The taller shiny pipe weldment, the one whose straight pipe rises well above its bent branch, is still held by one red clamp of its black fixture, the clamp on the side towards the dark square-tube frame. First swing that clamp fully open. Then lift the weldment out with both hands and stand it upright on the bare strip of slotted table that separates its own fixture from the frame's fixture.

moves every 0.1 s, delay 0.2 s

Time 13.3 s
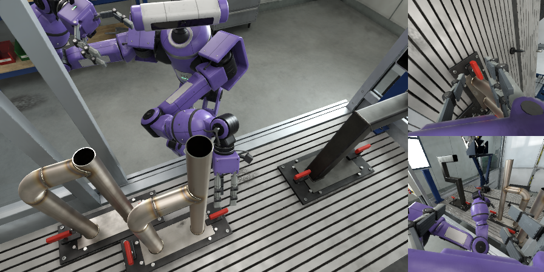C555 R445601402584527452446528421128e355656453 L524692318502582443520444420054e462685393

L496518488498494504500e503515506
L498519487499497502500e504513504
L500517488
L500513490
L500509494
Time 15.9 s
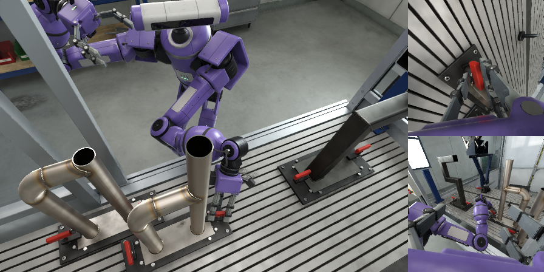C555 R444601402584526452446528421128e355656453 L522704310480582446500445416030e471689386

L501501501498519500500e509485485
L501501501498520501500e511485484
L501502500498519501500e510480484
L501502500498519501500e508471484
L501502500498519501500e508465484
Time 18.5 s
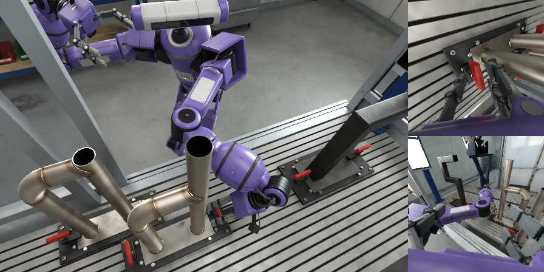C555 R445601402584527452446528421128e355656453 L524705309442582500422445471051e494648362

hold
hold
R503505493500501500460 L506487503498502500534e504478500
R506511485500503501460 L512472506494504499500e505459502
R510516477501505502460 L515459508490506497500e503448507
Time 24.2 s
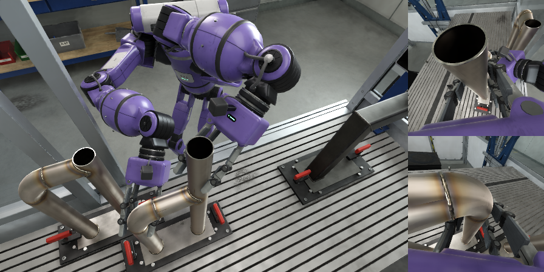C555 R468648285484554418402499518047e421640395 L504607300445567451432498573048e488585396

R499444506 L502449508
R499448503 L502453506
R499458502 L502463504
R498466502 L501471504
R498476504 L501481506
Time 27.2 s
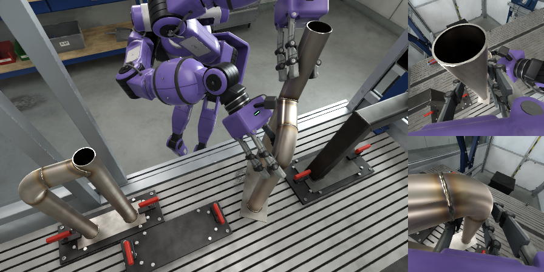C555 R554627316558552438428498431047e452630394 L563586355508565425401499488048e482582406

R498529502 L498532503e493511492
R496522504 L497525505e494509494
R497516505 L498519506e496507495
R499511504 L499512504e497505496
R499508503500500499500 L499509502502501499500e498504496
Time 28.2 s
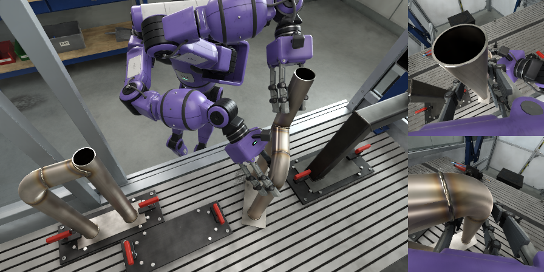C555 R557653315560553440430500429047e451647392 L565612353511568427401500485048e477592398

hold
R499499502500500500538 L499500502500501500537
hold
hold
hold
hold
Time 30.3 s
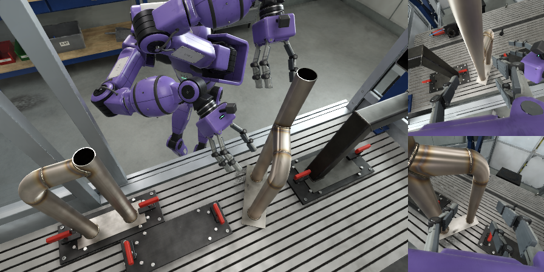C555 R535650337561553440430500429085e425652393 L561612379521576438405500468085e471593404

R490494510 L499500513e498500502
R497498503 L500500504502499501500e500501498
Le501500499
hold
hold
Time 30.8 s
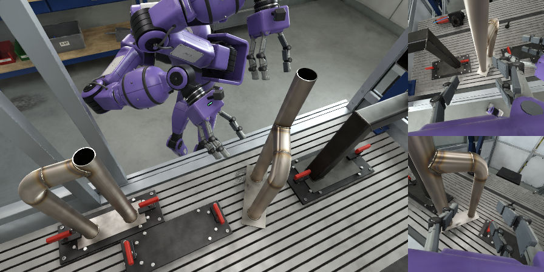C555 R529647344561553441430500429085e417650395 L560612387524580445408500460085e469594406

hold
hold
R500499500 L500499500
hold
hold
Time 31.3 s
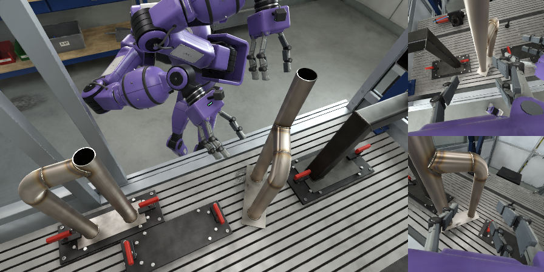C555 R529647344561553441430500428085e417650395 L560612387524580445408500460085e469594406

hold
hold
hold
hold
hold
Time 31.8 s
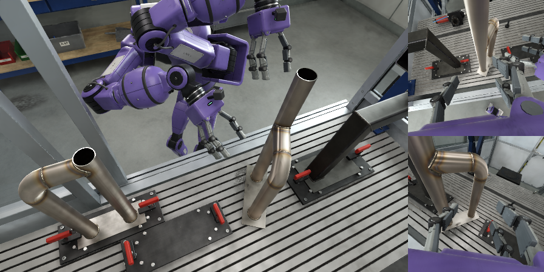C555 R529646344561553441430500428085e417650395 L560612387524580445408500460085e469594406

hold
hold
hold
hold
hold
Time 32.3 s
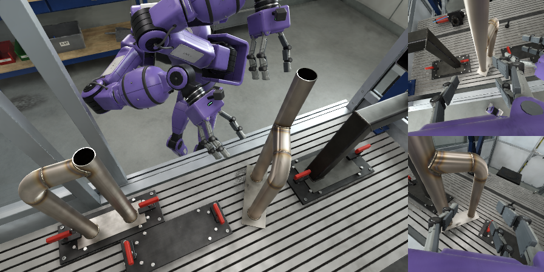C555 R529646344561553441430500428085e417650395 L560612388524580445408500460085e469594406

done
